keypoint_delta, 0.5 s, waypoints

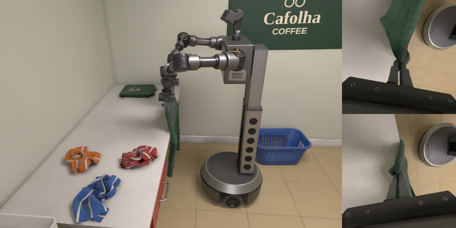R -22 761 1860, -3 100 0, 99 3 -13, 4. L -63 762 1544, -4 100 1, 99 4 -13, 6. Base. Camera 1723, -2 46 89, 100 4 0

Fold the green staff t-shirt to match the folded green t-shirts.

R441530505491499503482501504 L438529506493502500485499502 B500500500
